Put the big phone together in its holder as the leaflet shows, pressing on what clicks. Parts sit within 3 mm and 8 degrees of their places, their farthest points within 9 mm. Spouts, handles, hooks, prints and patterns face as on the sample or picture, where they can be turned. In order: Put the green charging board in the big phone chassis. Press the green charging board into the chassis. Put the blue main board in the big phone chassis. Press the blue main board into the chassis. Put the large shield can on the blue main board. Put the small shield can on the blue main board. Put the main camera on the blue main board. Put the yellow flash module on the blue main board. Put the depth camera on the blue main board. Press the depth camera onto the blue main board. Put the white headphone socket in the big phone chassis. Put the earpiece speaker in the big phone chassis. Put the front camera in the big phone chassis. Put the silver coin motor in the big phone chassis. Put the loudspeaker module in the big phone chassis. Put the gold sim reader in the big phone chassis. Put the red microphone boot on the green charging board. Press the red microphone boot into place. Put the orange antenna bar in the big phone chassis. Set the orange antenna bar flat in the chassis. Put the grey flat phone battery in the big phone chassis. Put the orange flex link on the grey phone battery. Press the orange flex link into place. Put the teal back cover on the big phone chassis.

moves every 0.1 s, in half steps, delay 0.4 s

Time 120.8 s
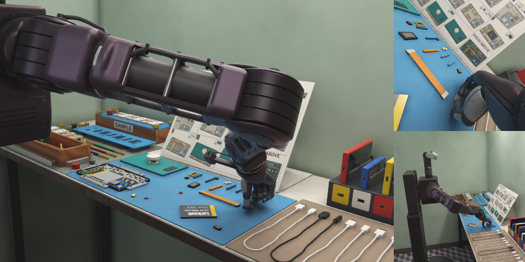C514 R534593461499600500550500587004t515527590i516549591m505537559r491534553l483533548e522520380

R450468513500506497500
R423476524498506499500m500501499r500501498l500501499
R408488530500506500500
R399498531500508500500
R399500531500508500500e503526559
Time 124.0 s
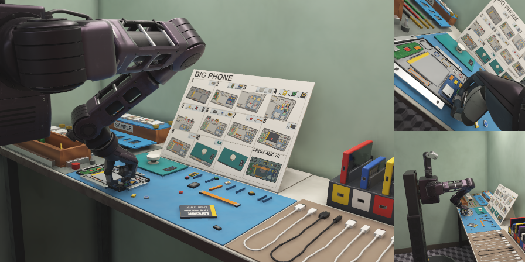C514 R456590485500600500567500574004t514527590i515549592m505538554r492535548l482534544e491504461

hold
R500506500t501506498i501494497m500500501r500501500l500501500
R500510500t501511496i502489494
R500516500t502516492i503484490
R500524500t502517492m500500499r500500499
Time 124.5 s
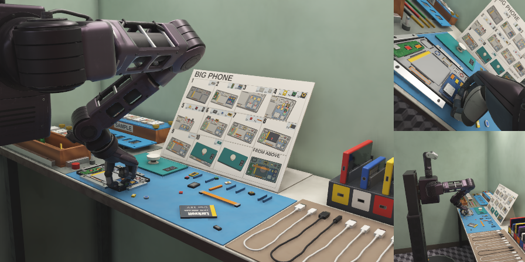C514 R456591485500600500567500574004t514527590i515549592m506538554r492535548l482534544e491504461

R498530499l500500499
R497534500r500501499
R497534500
hold
R501502506500500500500
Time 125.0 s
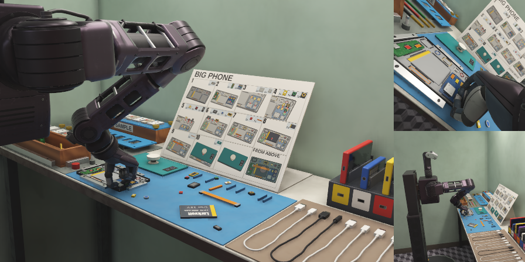C514 R456592485500600501567499574005t515526589i516549590m505538554r492536548l482535544e491505461

hold
hold
hold
hold
Re493494505
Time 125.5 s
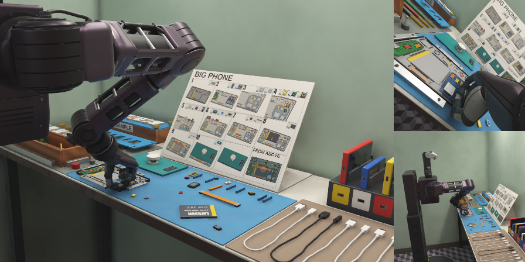C514 R456592485501600502567498574004t515527589i516549591m506538553r492536547l481535543e491506461

R500504503
R500502503
R500500500
Rt501511495i501490494
Rt500502499i500498499
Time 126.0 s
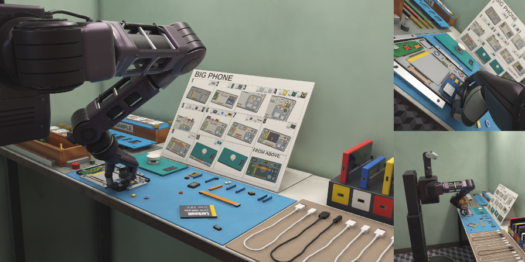C514 R456592485500600502567498574004t515526590i516548591m506538553r492536547l481535543e491505461

Rt500498500i500502500
Rt500497500i500503500
Ri500503500
hold
Rt500499500
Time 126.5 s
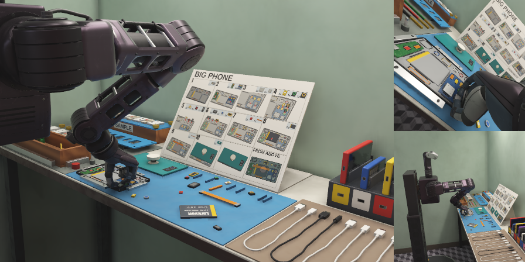C514 R456591485501600502567498574004t515526591i516548592m506538553r492536547l481535543e491505461

R497498500
R497494500
R497492500t500501500i500502500m500500502r500500501l500500501
R500494500t500502500i499502500m500499505r500499503
Rm500500505r500498505l501498504
Rm500500505r500499503l500499503
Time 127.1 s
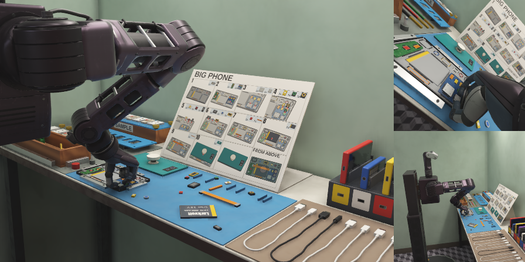C514 R456591485501600502567498574008t515524590i516551592m506538553r492536547l481535543e491505461

Rm500500504l501498503
Rm500499503r500500502l501499502
Rl501499502
Rm500500501
R501496498t500499500i500501500r500500502l500500501
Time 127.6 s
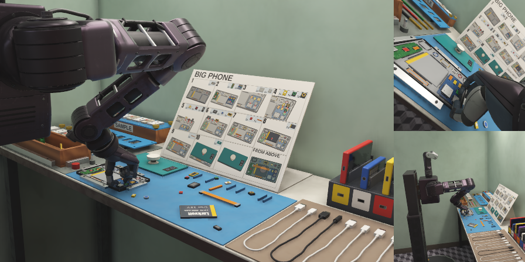C514 R456590485501600502567498574007t515525590i515553592m506537559r492535552l482533546e491504461

R510488498498502499500l500500501
R530482499497506500500
R561484496499510502500r500499501
R586490493500512500500l500501501e555474452
R600496492500514500500e562482440
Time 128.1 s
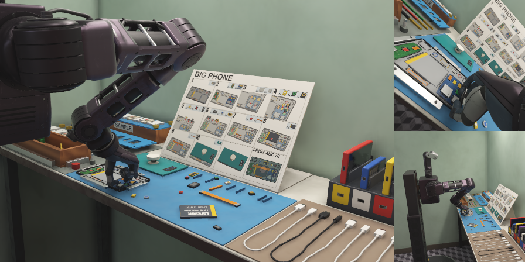C514 R457590485501600502567498574008t515525590i515554592m506537562r492535554l482532549e491504461

R607498493500516500500e568496427
R609500491500516500500
R609500491498516499500e553498427
R607498493498516499500e553512417
R607498493500516500500e551526410
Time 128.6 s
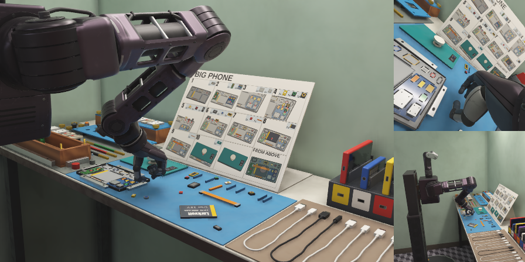C514 R476587484500600501575499567008t515524590i515554592m506537562r492534556l482533550e502498451

R609500491500516500500e544538409
R609500491498516499500e532538420
R607500493498516499500e523534431
R599498493500514500500e515520450
R589498493500512500500
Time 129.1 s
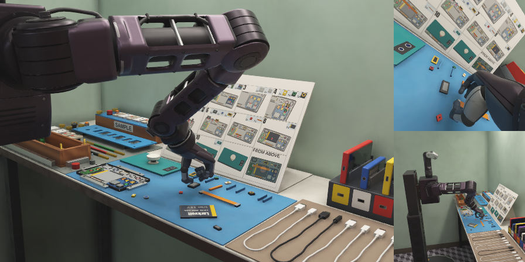C514 R505587482500600500584500555009t515524590i515554592m506537562r492534556l482533550e518500429

R569500495500510500500
R545506496500508500500e501524483
R525508498
R510506498
R502502501
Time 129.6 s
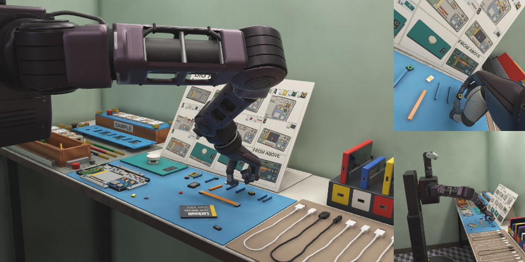C514 R532587480499600499590501544009t515524590i515554592m506537562r492534556l482533550e523506414

R496502502
hold
hold
hold
hold
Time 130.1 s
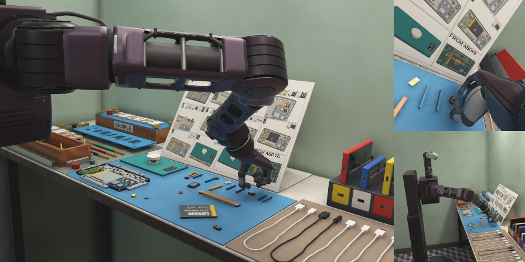C514 R537589479499600499591501542009t515524590i515554592m506537562r492534556l482533550e524510411

R497504500
R496508499501502498500
R497512497
R498510499
R497508500
R497508500
R497506500
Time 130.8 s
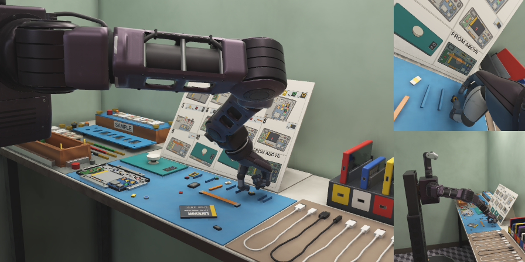C514 R537590479500600500591500541009t515524590i515554592m506537562r492534556l482533550e523511412

hold
hold
hold
Rt500505500i500495500
hold
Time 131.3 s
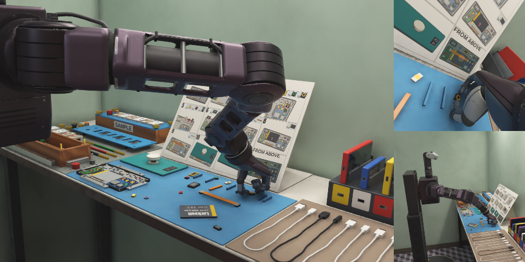C514 R537593479500600500591500541009t515524590i515554592m506537562r492534556l482533550e523512412

Ri501495500
Rt500499500
Rt500499499i500498498r500500499l500500499
Rt500502498i500496497m500500497r500500497l500500498
Ri500497498
Rt501504498i501497499l501500498
Rt501504499m500500497r500500498l501500498
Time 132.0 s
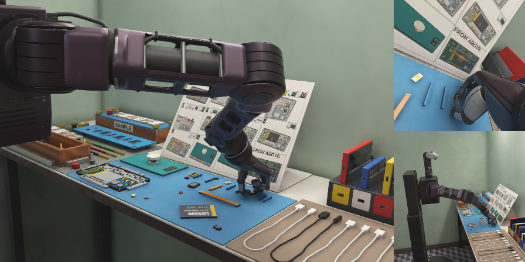C514 R537593479500600500591500541003t515527591i516550592m506537562r492534556l482533550e523512412

Rr500500498
Rt500504499i500496499m500500497r500500498l500500498
R497492500m500500497r500500498l500500498
R497476500
R479468503498496499500
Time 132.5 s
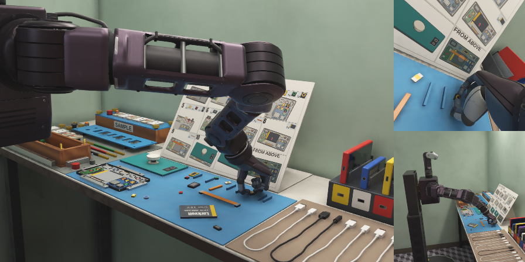C514 R537593479500600500591500541003t515527590i516549591m506537558r492534552l483533547e523512412

R444468508498490499500t501505498i501496498m500501499r499501499l500501499e499482507
R413478514500486500500e496484520
R398490517500486500500
R393498520500484500500
R393500520500484500500r500501499
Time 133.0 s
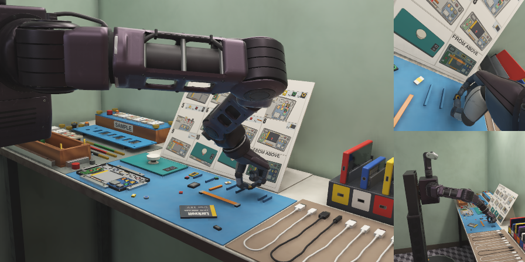C514 R534588480500600499590500543003t515527590i515549592m506537555r492534550l482533545e523511411

R391500519500484500500e482508553
R391498519499484502500e473492571
R391500519499484502500e465474583
R391500519500484500500e454468594
R392498517500486500500
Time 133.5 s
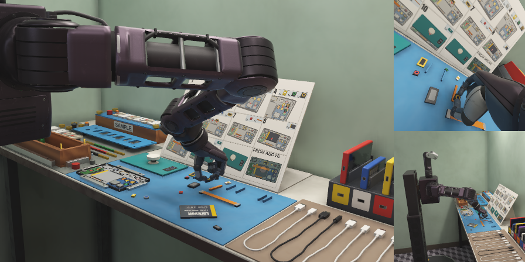C514 R507586484501600500584500555003t515528590i516549592m506538554r491535549l482534544e521510420

R394498519500486500500
R402502515500486500500
R416506514500486500500
R437510510500490500500e446480556
R461516507499494502500e462486536
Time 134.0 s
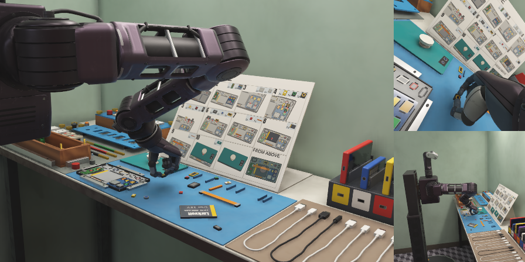C514 R479586489500600500575500566003t515528590i516549592m506538554r492535548l482534544e511506441

R479514503
R493510499500498500500
R498506499
hold
hold
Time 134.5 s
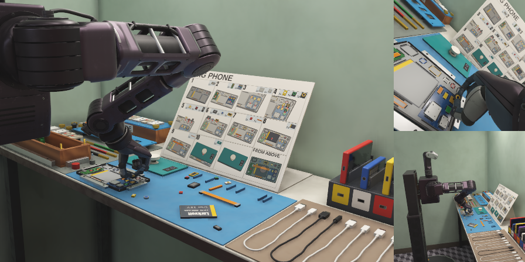C514 R462589492500600499569500572003t515528590i516549592m506538554r492535548l482534544e499506455

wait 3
R499502502500498500500
R500502503500496500500
R502504501500496500500
R500504500
hold
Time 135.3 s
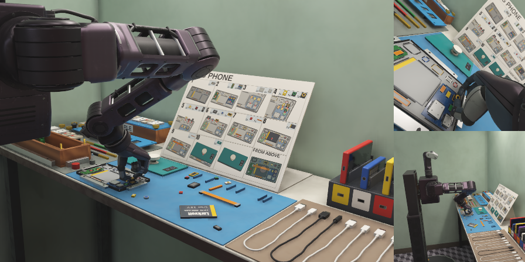C514 R462590492500600500568500573003t515528590i516549592m506538554r492535548l482534544e498508456

R497502500
hold
hold
hold
R500504500t501508496i501492496m500500501
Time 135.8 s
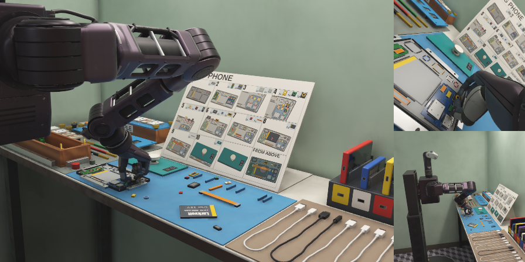C514 R463591493500600499567500574003t515528590i516549592m506538554r492535548l482534544e498508455

R500510500t502514493i503487492
R500516500t502517491i503485491m500499500l500501499
R498524499m500500499r500501499
R497528500
R497532500i504484491m500501499l500500499
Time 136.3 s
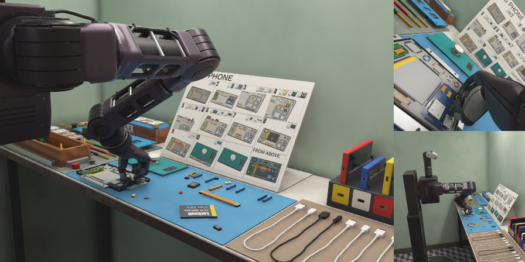C514 R462591493500600500567500574003t515527590i515549591m506538554r492535548l482534544e498508455

R497532500
hold
R497520500
R498510499
R498504499e499498502
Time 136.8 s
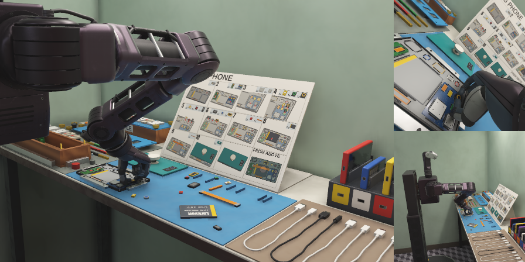C514 R463592493501600501567499574004t515527588i515549589m506538553r492536548l482535543e498510455

R497500500e496490505
R497498500e499496502
hold
hold
hold
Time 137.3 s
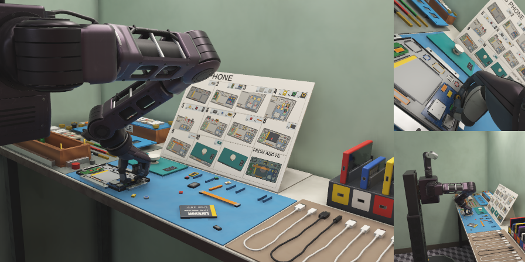C514 R463592493500600500567500574004t515527590i515549591m506538553r492536547l481535543e499509455

Rt501513493i503488493
Rt500505498i501495498
Rt500499500i500501500
Rt500497500i500503500
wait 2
Rt501500500
R498496499t500501500
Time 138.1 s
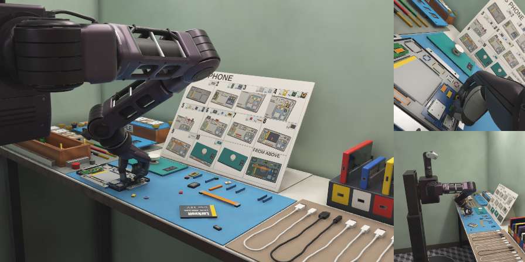C514 R462591493500600500567500574004t515527591i515549592m506538553r492536547l481535543e498509455

R498492499
R500492500i500502500m500499503r500500501l500499502
R499494502m500499505r500500503l500499503
R497496500m500500505r500499504l501498503
Rm500500505r500497504l501499504
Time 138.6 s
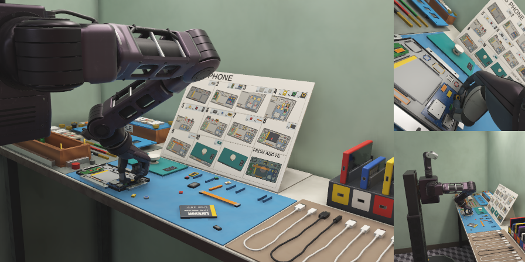C514 R462591492500600499567500574007t515525591i515551592m506538553r492536547l481535543e498509455

R498498499m500499504r500498503l500500503
Rr500499504
Rm500500502r500500502l500500501
Rr500500502l501500501
R498500499t499499500i499501500
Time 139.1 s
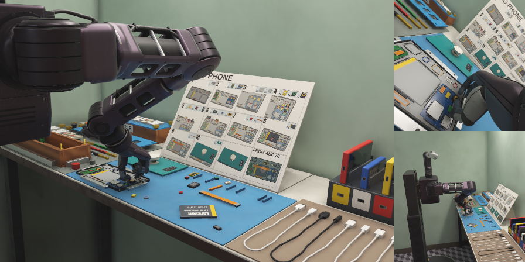C514 R462590493500600500567500574007t515526590i515553592m506537560r492534552l482533547e499508455

R499496494500496500500l500500501
R500492490500490500500t500499500
R502490478500482500500
R504490467500474500500e523478478
R507492457500470500500e529476472
R508496452500466500500e540492458
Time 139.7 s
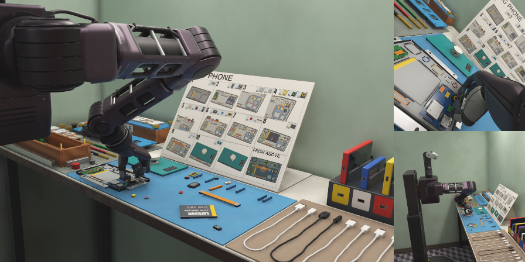C514 R463589492500600500566500575008t514525590i515554592m506537562r492534555l482533549e499507455

R508498452500466500500e546506447
R505500453500468500500
R505500460500474500500
R504500467500478500500e527502460
R501504477500484500500e524514465
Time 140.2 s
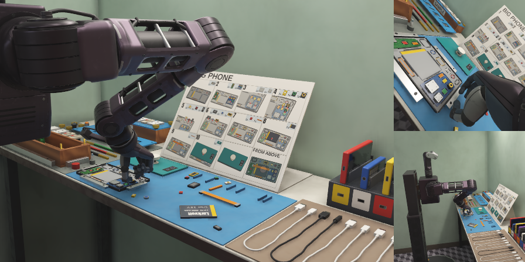C514 R464587483500600500547500588008t515525590i515554592m506537562r492534555l482533550e506503448

R501508486500490500500e519514474
R499506494e510518482
R498504499498498499500e510516485
R497502500e506514489
R497502500500500500500e505512491
